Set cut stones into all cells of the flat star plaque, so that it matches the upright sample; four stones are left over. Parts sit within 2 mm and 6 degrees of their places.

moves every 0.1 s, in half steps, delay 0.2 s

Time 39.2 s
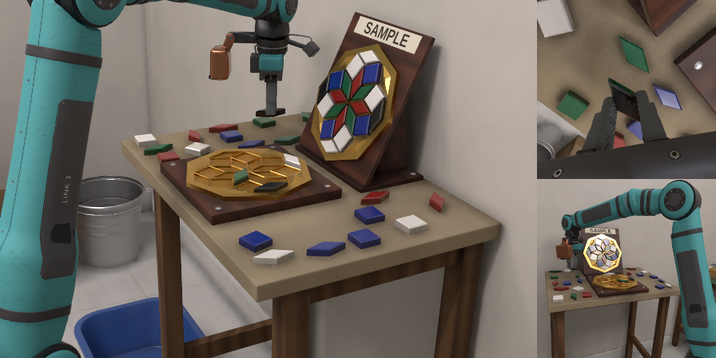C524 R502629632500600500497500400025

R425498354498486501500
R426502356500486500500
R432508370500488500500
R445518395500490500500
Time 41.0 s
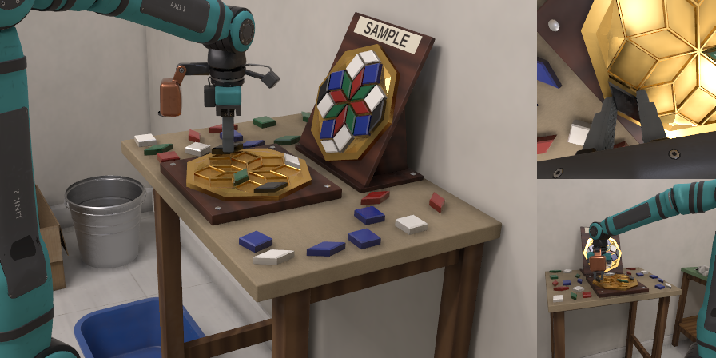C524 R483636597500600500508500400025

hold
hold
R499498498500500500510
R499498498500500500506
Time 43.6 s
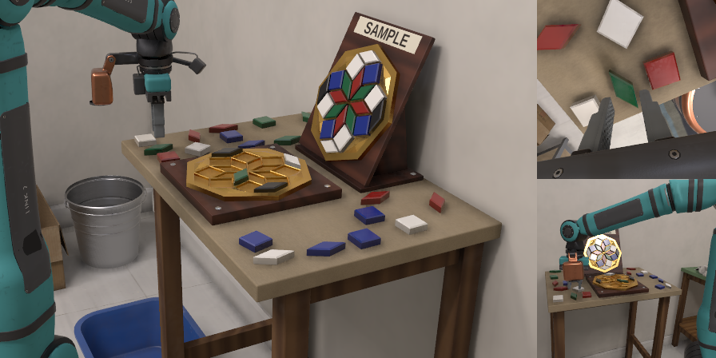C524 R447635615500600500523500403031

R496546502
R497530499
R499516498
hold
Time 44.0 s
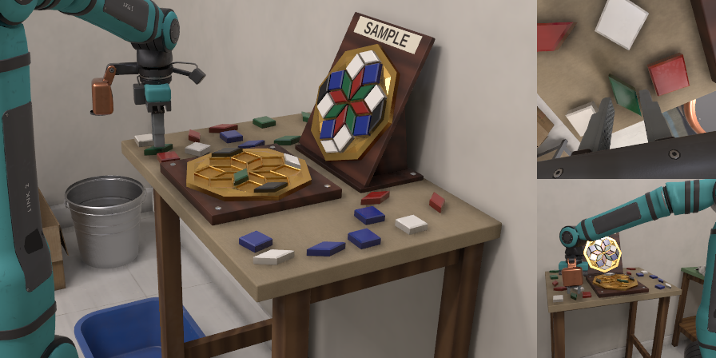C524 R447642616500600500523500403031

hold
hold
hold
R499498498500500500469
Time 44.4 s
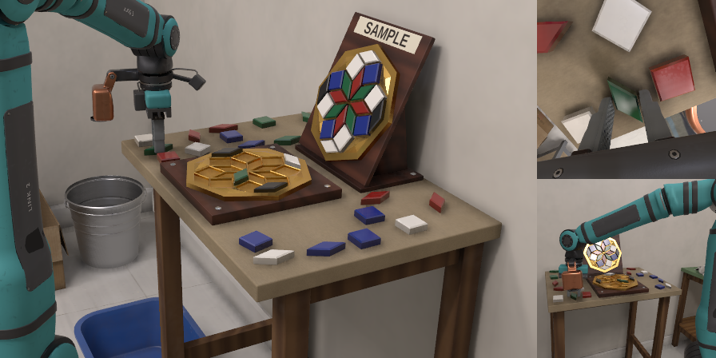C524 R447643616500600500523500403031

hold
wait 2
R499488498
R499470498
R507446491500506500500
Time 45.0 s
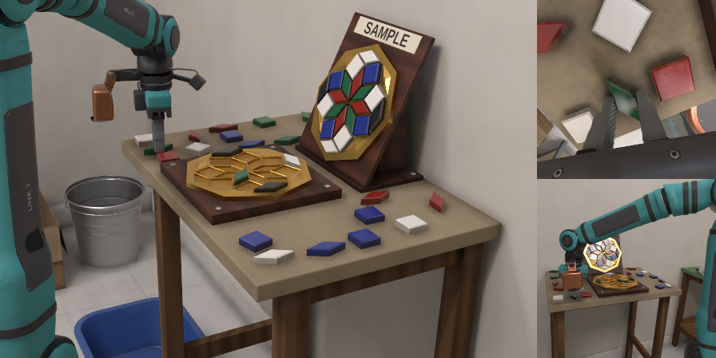C524 R447643616500600500523500403025

R520422476500516500500
R543418453500530500500
R568428430500548500500
R589450412500560500500
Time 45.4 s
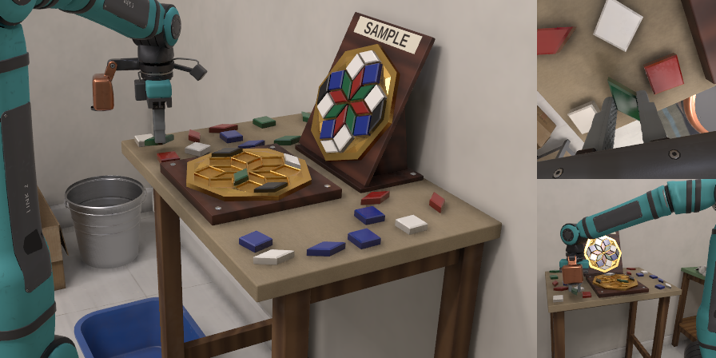C524 R449634614500600500517500401025

R600472399499570498500
R607486394499574498500
R608494391499574498500
R609498393499574498500
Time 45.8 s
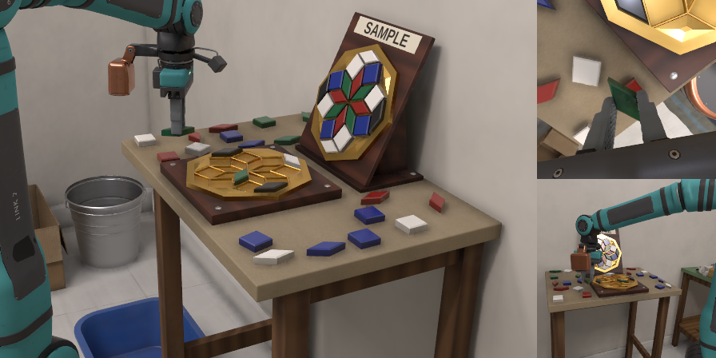C524 R462629601499600500485500401025

R603504395499574498500
R593510406497568499500
R575518425497556499500
R552520448497540499500
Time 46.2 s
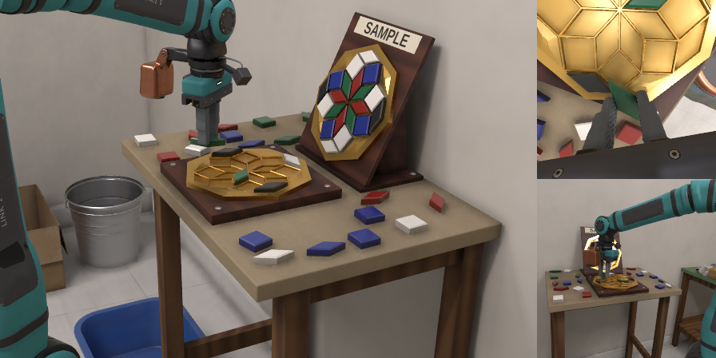C524 R478629585499600500449500414025

R528514469
hold
hold
hold
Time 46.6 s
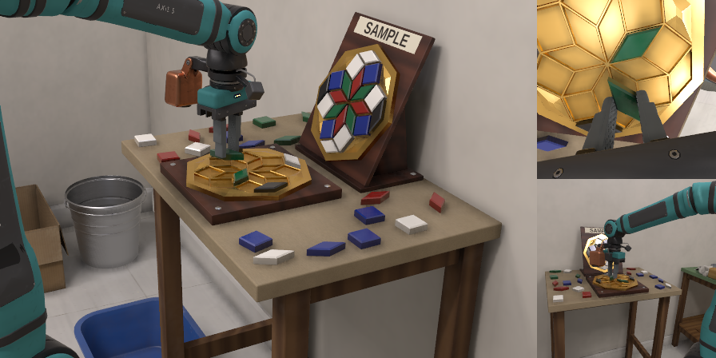C524 R484632579499600499436499424025

hold
R502510499502500499500
R502522499
R501532497
R499532498
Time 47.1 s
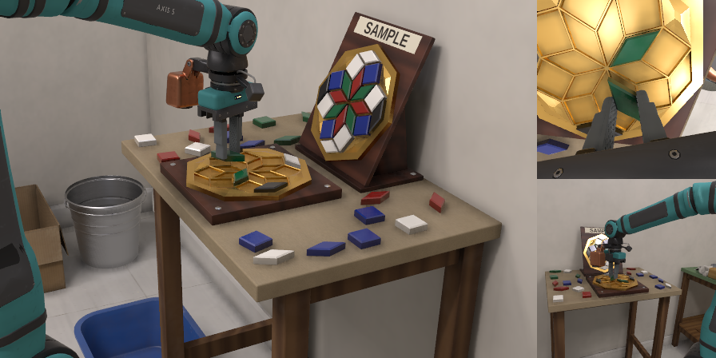C524 R484632579500600500435500424025

R499522498
hold
hold
hold
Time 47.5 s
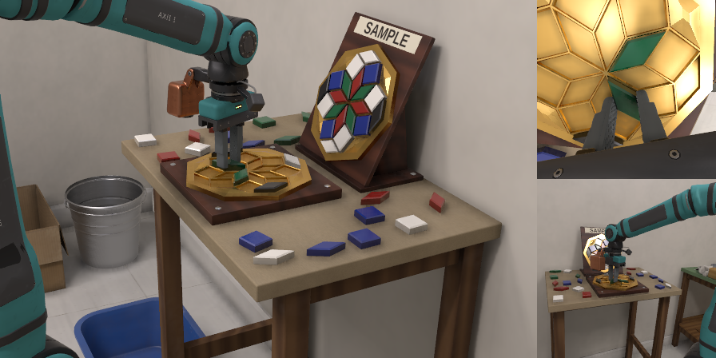C524 R485637579500600500435500424025

hold
R499498498500500500510
R499498498500500500506
hold
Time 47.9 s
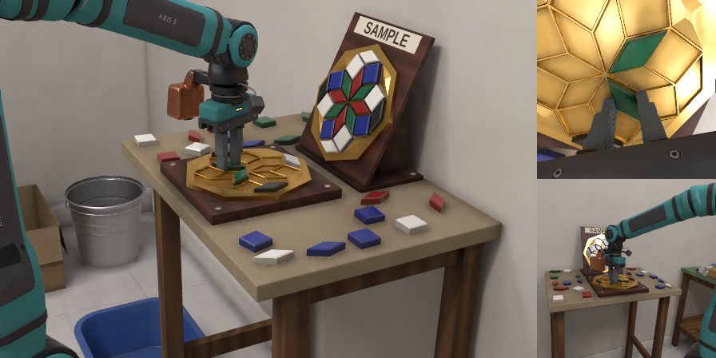C524 R485637579500600500435500424026

hold
R499494498
R501480502
R505466513
R521460543501500497500
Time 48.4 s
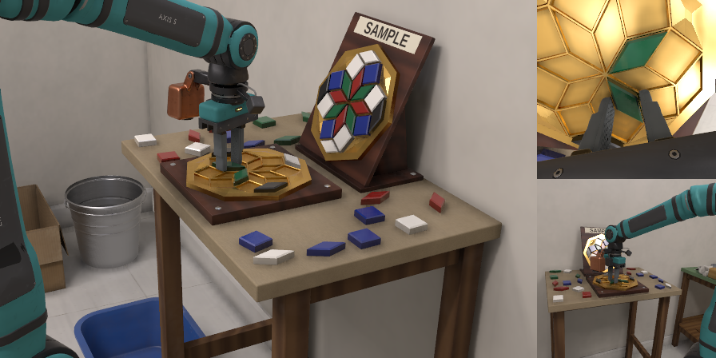C524 R485637579500600500435500424031

R535462578501500493500
R551476611501500487500
R560486631501498482500
R564492640501496478500
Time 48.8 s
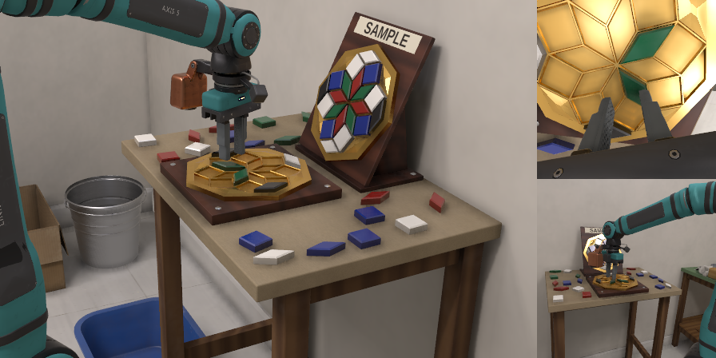C524 R488632585501600500435501424031

R565496644503496477500
R566496646504496474500
R568498645504496474500
R568498645504494472500
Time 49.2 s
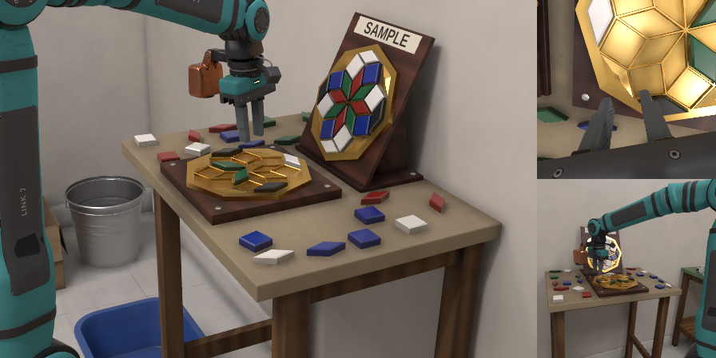C524 R497631606512599500437508423031

R568498645504494472500
R568498645504494472500
R568498645504494472500
R568498645506494474500
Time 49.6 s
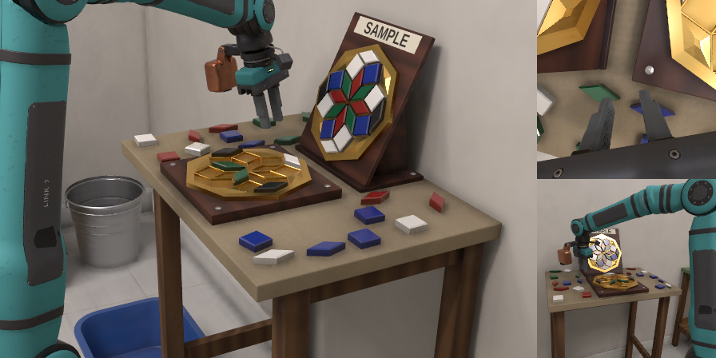C524 R508631627524597502440517422031

R568498645504492474500
R566498641504492474500
R563498634503492477500
R553502614503494481500
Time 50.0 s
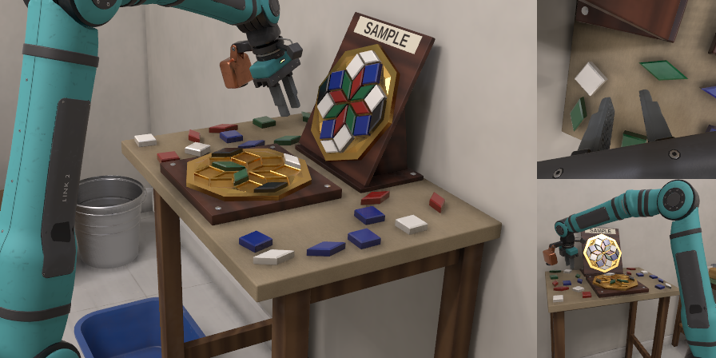C524 R517631646535594504444524421031

R542504589503496486500
R528504556502496490500
hold
hold
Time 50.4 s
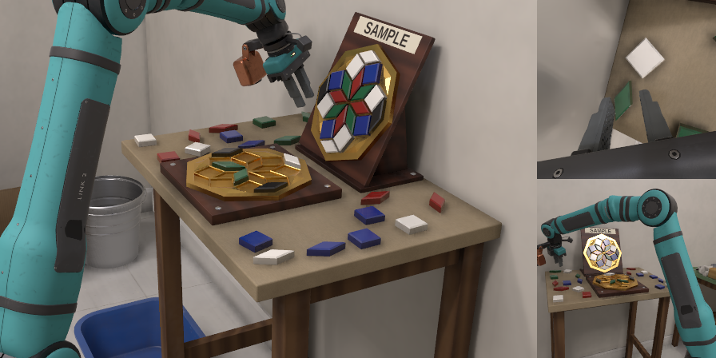C524 R526632666545589506450530419031

R502496504
hold
hold
R499498498500500500469
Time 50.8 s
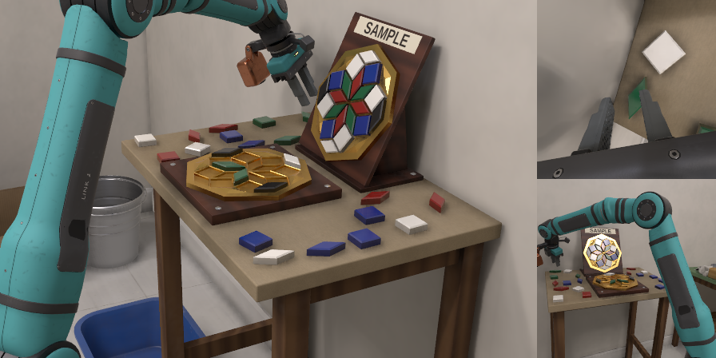C524 R527632669546588507451532419031

hold
hold
hold
R501498497
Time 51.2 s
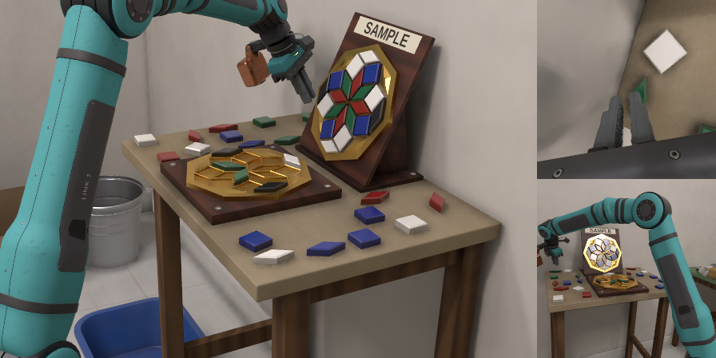C524 R527633669546588507452532419000

R508504503
R514512507
R517524510
R517532508
R510532504
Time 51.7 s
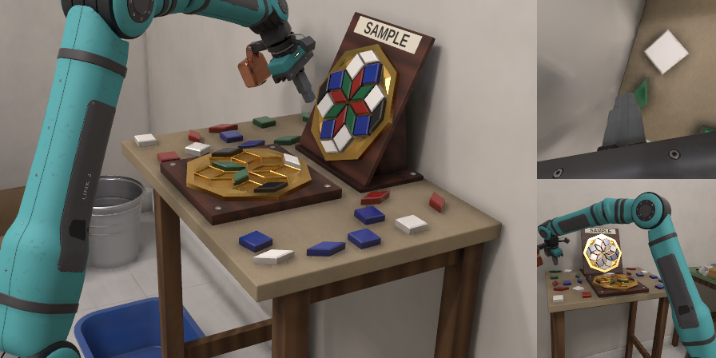C524 R528634670546588507451532419000

R507528501
R502520499502500499500
R499516498
R496510495
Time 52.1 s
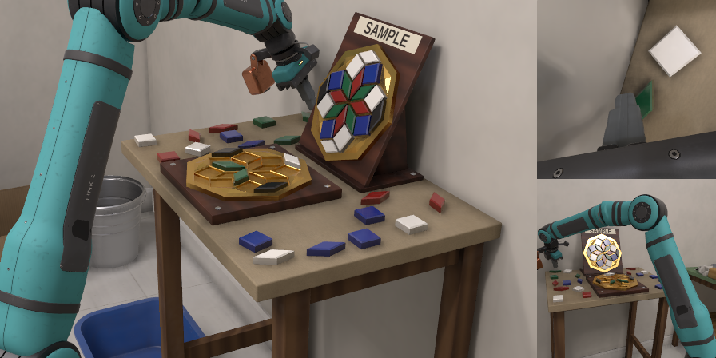C524 R530639671546588507451532419000

R491506493
R485502491
R479502487
R477502486
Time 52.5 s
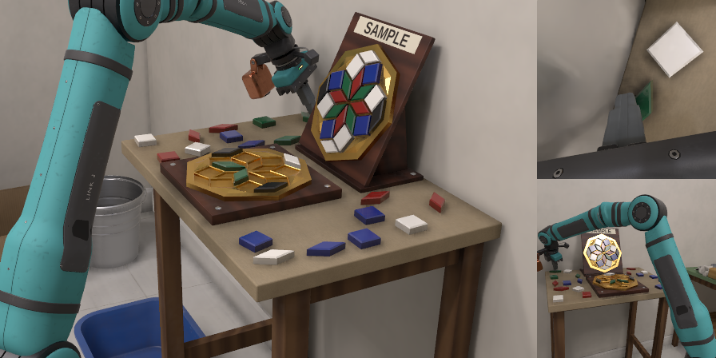C524 R530640671547588507452532419000

R477502486
R477502488
R480500489
R485498491
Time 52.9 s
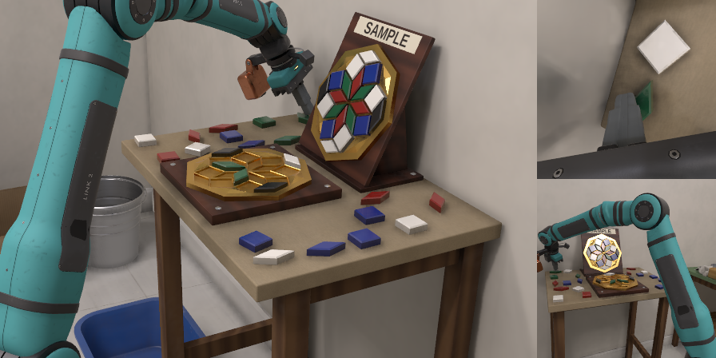C524 R527640669547588508452533419000

R491492495
R496482495
R497472497
R498472496
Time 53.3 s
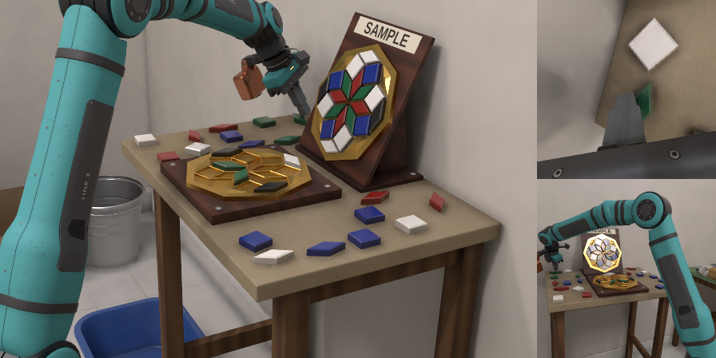C524 R525640668547588507452532419000

hold
R499490498
hold
hold
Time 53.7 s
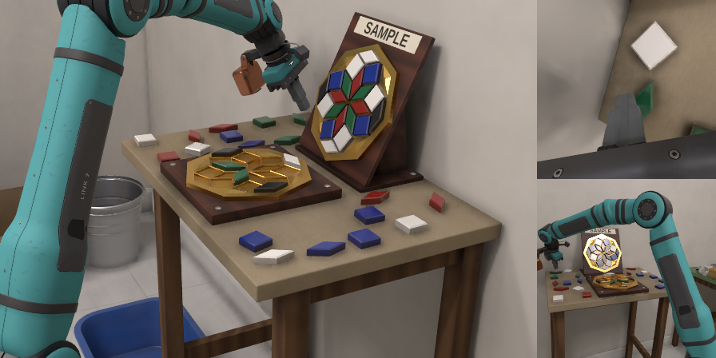C524 R525637668546588507452532419000

R499484498500500500531
R498474496
R494474496497504508500
R491482495494508516500
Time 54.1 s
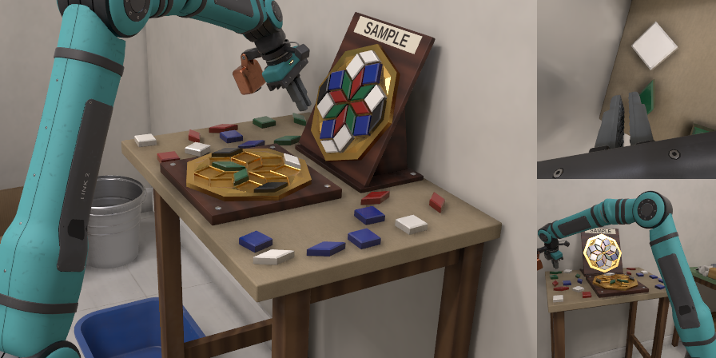C524 R525636668546588507451532419029

R490492496489514526500
R490498496486518534500
R488498497485518541500
R487500495484518544500
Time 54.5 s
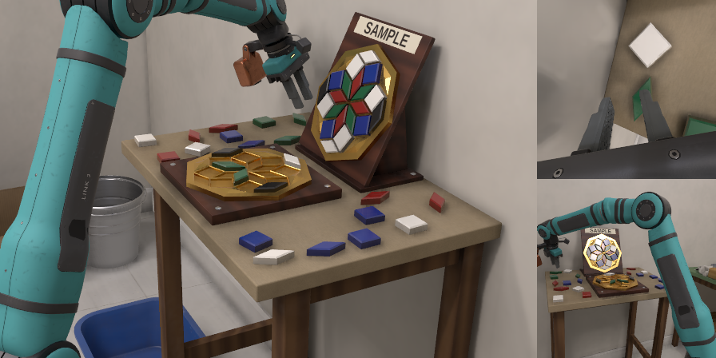C524 R524634667540592503446526420031

R489498494487516540500
R489500494488512533500
R491498495492508523500
hold
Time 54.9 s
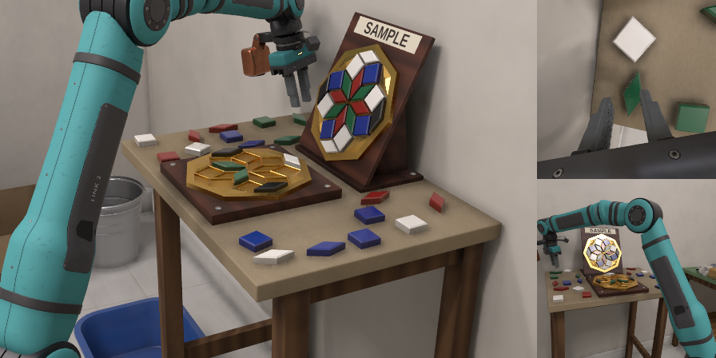C524 R522634667517598492435506424031

hold
hold
hold
R500518496
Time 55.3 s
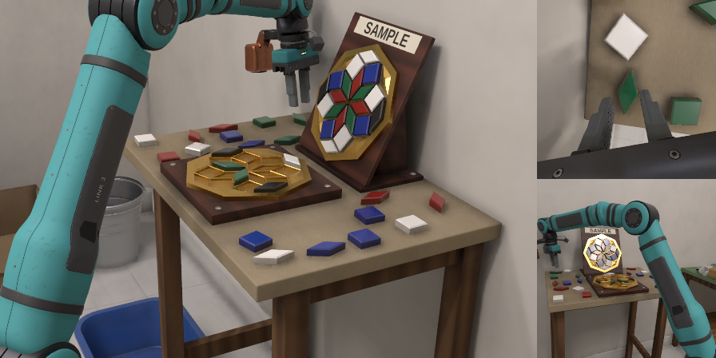C524 R521635667512599490433500426031

R500538496500498500500
R500550496
R500546496
R498532496
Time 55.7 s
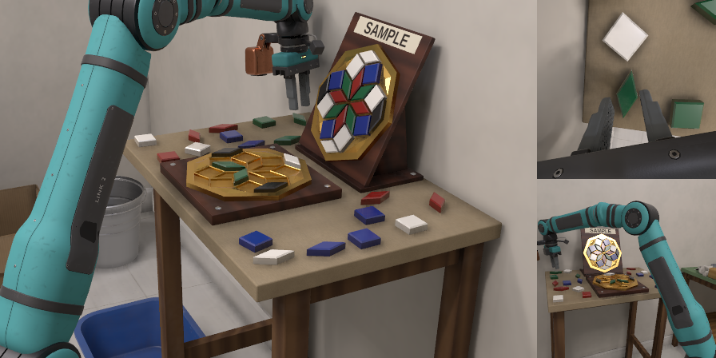C524 R521639667512599490434500425031

hold
hold
hold
hold
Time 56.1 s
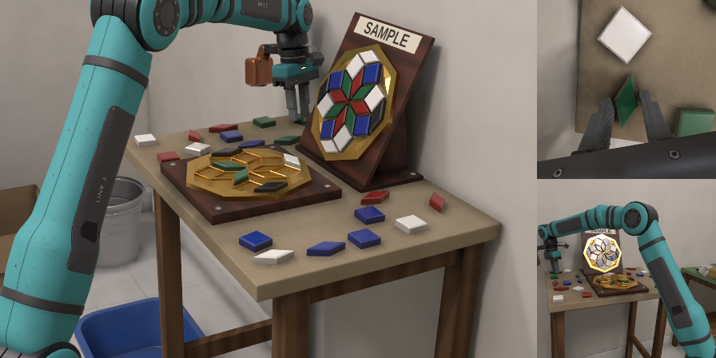C524 R521643666512599490434500425031

hold
R501496497500500500469
hold
hold
R499496498
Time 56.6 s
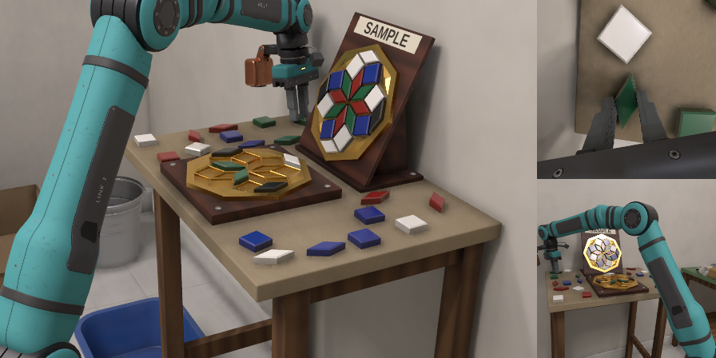C524 R521643666512599490434500425025

R499486498
R499466498
R495440483500502500500
R487416458500508500500
R476414423500516500500
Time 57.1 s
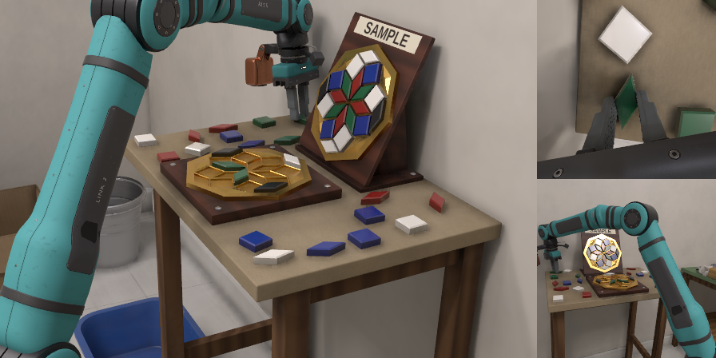C524 R521641667512599490434500425025

R465430387500526500500
R459454361500536500500
R454476346500542500500
R452488340500544500500
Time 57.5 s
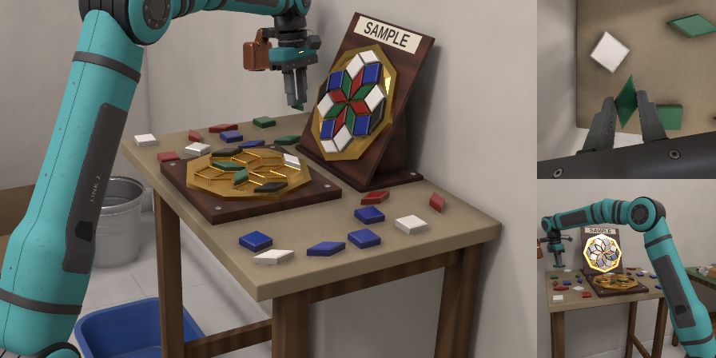C524 R518630656511599489428500431025

R451494338498546501500
R453496338498546501500
R451496338498546501500
R450496336500546500500
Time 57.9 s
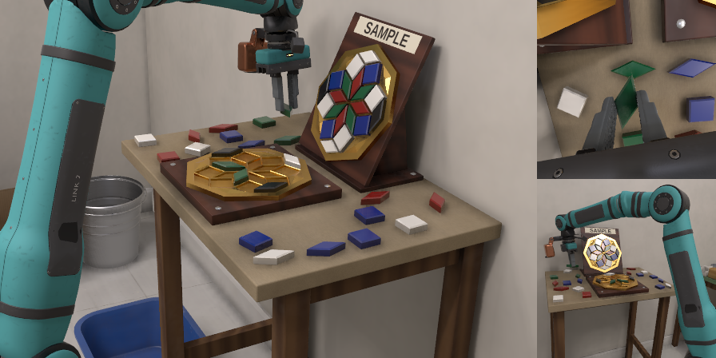C524 R511628633508599487414500449025

R450496336500546500500
R451498338500544500500
R453502342500542500500
R458508359498538501500
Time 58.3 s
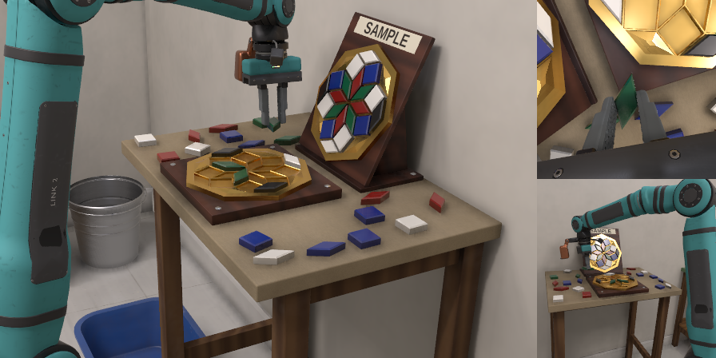C524 R504628609505599486405500470025

R464516385498530501500
R476518419498520501500
R487514453
hold
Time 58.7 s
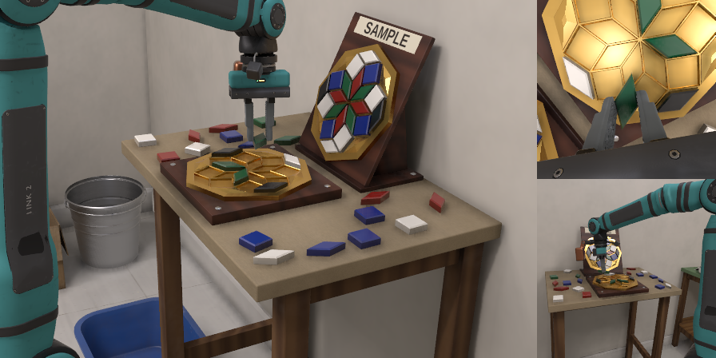C524 R498630589502599485401500489025

hold
hold
R498498496
hold
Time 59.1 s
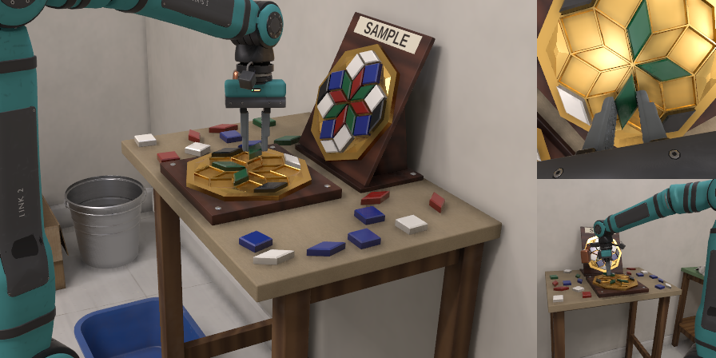C524 R497632585501599484400500492025

hold
R498510496
R498520496
R498530496502502499500
R499530498
R499520498
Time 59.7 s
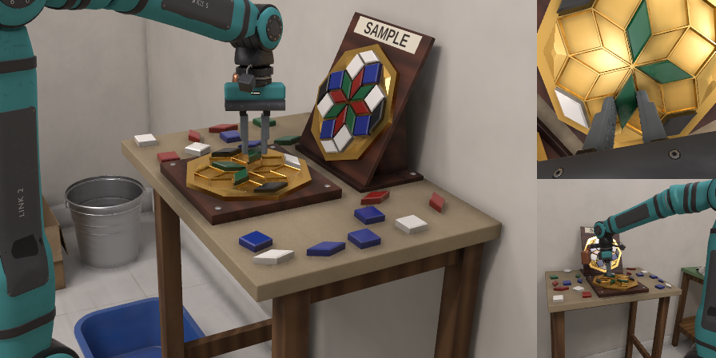C524 R496634585501599484400500492025

hold
hold
hold
hold
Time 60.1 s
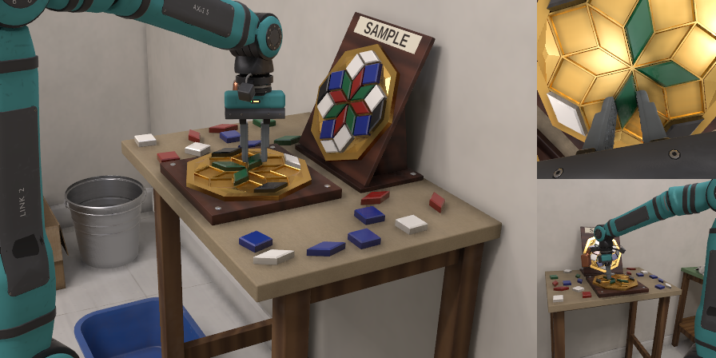C524 R497637585501599485400500493025

R499498498500500500510
R499498498500500500506
hold
hold
R499496498
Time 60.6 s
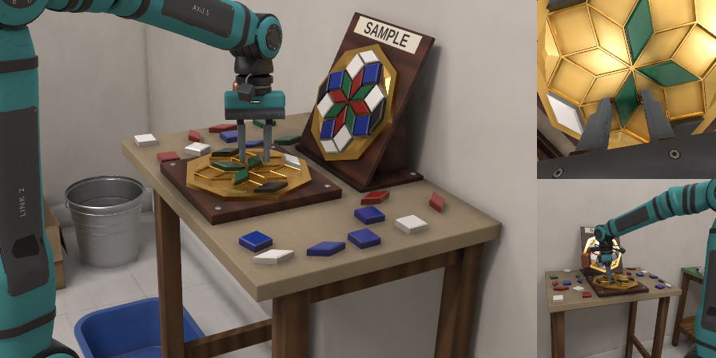C524 R497637585501599485400500493031

R497480503
R495466515500498500500
R486458549503490501500
R476464586507482501500
R465476623510474502500
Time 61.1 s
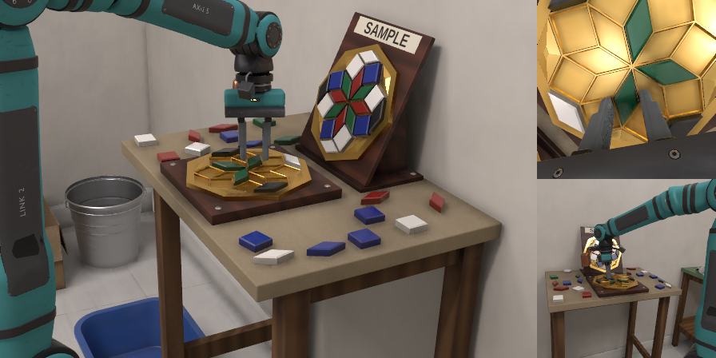C524 R496635585501599485400500493031

R459486645512468502500
R455492656514464503500
R456496658514462503500
R455502656515462505500
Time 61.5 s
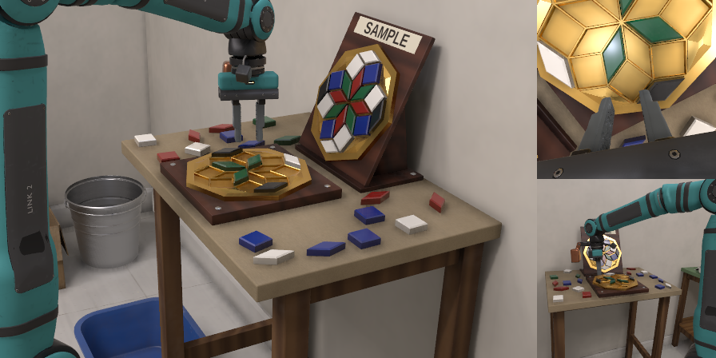C524 R492631603502599489402500480031

R458508648516464506500
R464518624513468505500
R473524594510474504500
R483520557508482503500
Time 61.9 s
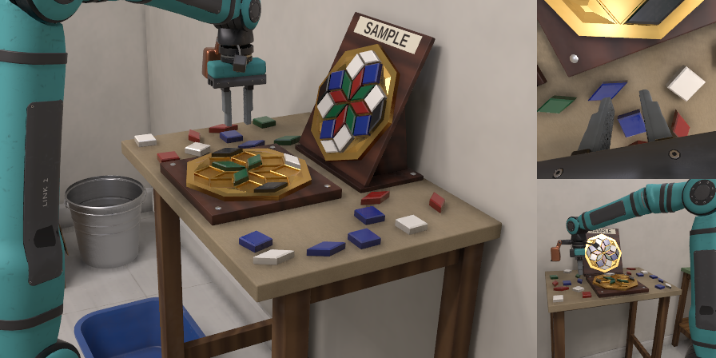C524 R486632626502600496408500461031

R491514530
hold
hold
hold
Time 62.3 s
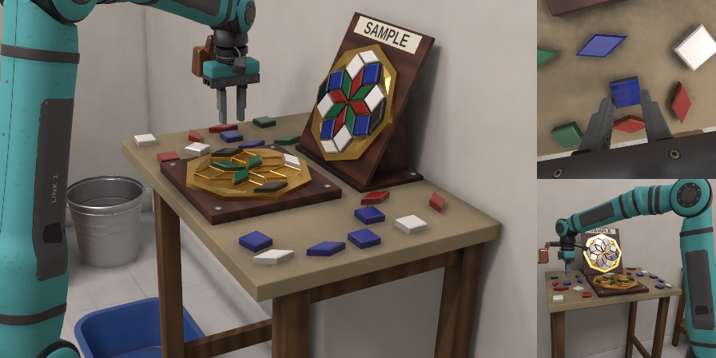C524 R483635636500600500412500453031

hold
R499506498500500500513
R499516498500502500500
R497526499
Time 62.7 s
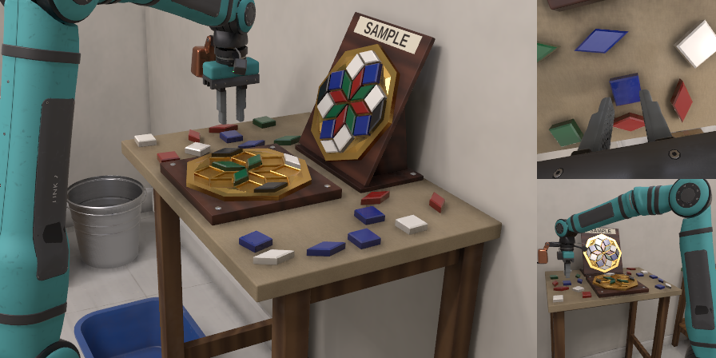C524 R483635636500600500412500452036

R497532499
R497534499
R499534498
R499526498
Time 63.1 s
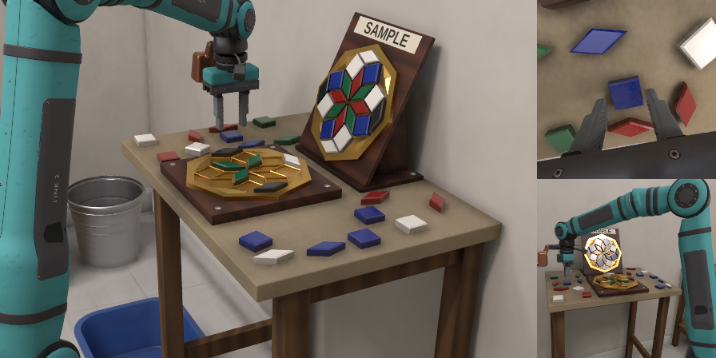C524 R483640636500600500412500453044

R499514498
hold
hold
hold
